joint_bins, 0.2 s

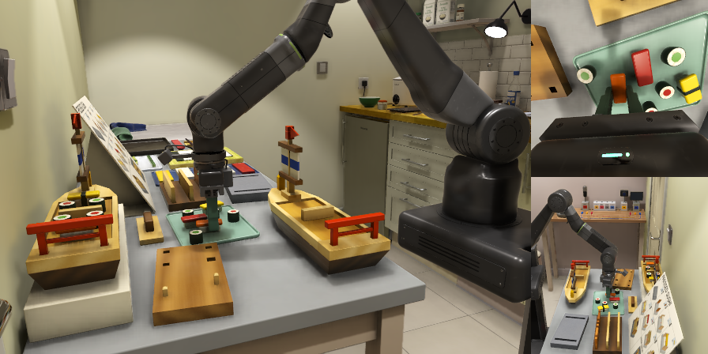R joints -74 52 74 0 54 -1, 279 530 27, 0 0 -100, 96 -27 0, 24. Torso joints 479. Base. Camera -535 784 337, 88 -41 -25, -43 -90 -3

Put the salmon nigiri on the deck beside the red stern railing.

127 121 132 128 131 128 54 128 128 128 128
